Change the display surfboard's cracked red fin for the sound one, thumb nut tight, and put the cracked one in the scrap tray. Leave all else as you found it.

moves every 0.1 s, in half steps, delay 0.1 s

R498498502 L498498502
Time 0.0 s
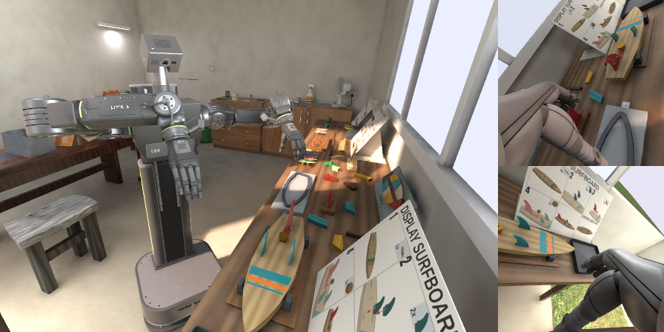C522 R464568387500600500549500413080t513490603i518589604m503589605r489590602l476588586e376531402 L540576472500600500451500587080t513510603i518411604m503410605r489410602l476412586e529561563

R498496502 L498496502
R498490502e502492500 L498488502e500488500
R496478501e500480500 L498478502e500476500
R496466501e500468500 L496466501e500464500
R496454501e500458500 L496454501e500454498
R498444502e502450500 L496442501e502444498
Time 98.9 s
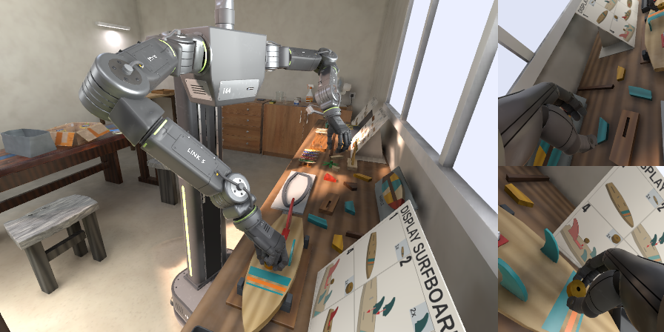C522 R513604363500600500594500465019t513523604i520556606m505555605r492534549l482534544e437508369 L580568467500600500461500592030t512483604i517440605m503439605r489439602l477437592e585493557

R530484581500468500500r500501499l500501499
R533494596500462500500
R536498600500458500500
R534500600500458500500
R532500591500462500500
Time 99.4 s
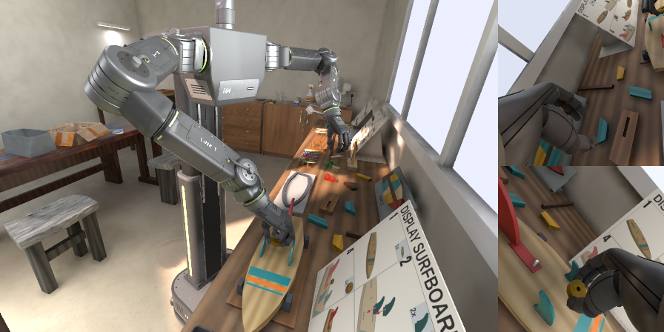C522 R519600378499600499599500486019t513523604i520556606m505555605r492536548l481535543e442506368 L580568467500600500461500592030t512483604i517440605m503439605r489439602l477437592e586493557

R525500574500470500500
R518500554502478500500
R508500532
R503498515
hold
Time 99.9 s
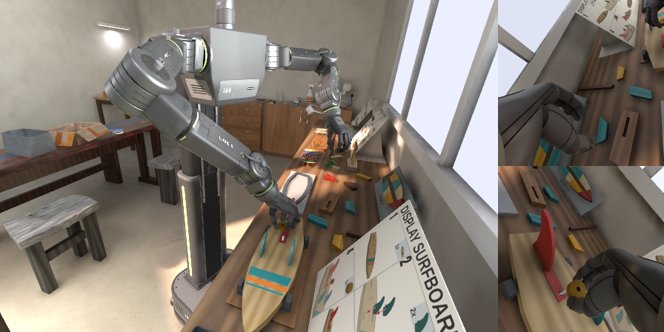C522 R524601393499600499600501506019t513523604i520556606m505555605r492536548l481535543e450507368 L580568468500600500461500592030t512483604i517440605m503439605r489439602l477437592e586493557

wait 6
R498500500
hold
hold
hold
R500502500
R500506500
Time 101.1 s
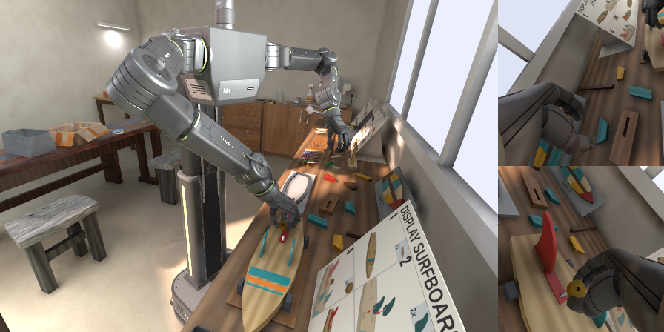C522 R525601393499600500600501507019t513523604i520556606m505555605r492536548l481535543e450507368 L580568468500600500461500592030t512483604i517440605m503439605r489439602l477437592e586493557

R502512500
R502516502
R502520502
R500518500
R500516500
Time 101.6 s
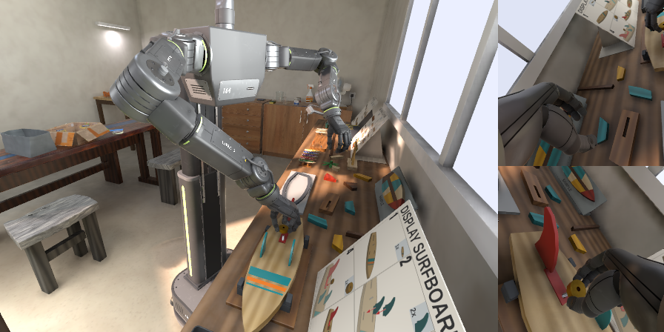C522 R525604393499600500600501507019t513523604i520556606m505555605r492536548l481535543e451509369 L580568468500600500461500592030t512483604i517440605m503439605r489439602l477437592e586493557

R500512502
R500510502
R498508502
R498506502
R498504502
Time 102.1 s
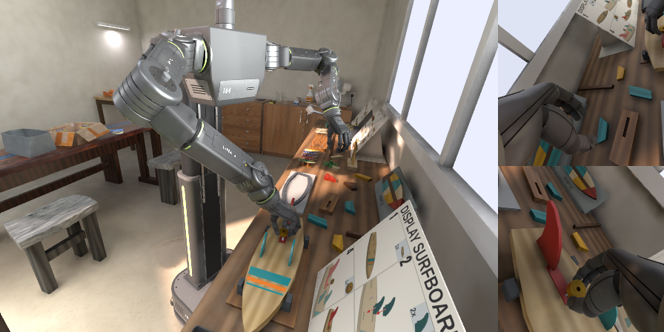C522 R525606393499600500600501507019t513523604i520556606m505555605r492536548l481535543e452511370 L580568468500600500461500592030t512483604i517440605m503439605r489439602l477437592e586493557

hold
hold
R498500500
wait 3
R498500502500484500500
R498504502500468500500
